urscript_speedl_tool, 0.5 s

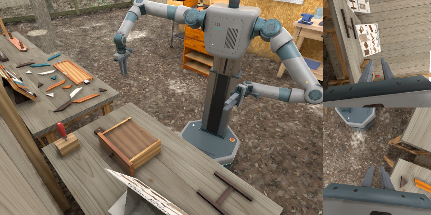R -287 767 1402, 1 100 0, -55 0 -84, 25. L 357 697 895, -69 0 -72, 0 -100 0, 30. Base. Camera 911, 0 62 79, 100 0 0

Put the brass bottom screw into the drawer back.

speedl(in_tool([0.000, -0.005, -0.002, 0.00, 0.00, 0.00]), a=5) # right
rq_move(206) # right
speedl(in_tool([0.000, 0.002, -0.005, 0.00, 0.00, 0.00]), a=5) # left
rq_move(196) # left
set_base([0.080, -0.036, 0.198])
